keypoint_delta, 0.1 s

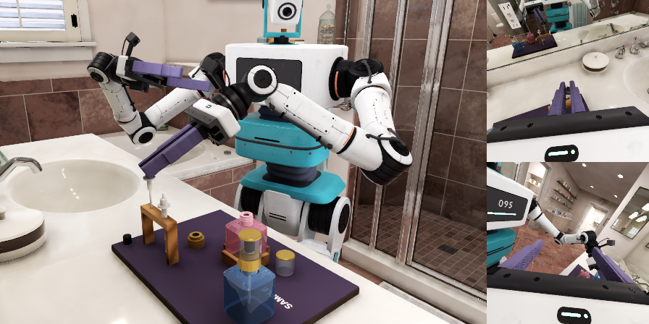R -118 102 932, 92 7 -39, -35 -32 -88, 128. L -166 227 666, -76 53 -38, -45 0 89, 11. Base. Camera 1295, 0 31 95, 100 -1 0

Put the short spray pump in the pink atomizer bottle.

L517472497506500488496500508 B500500500
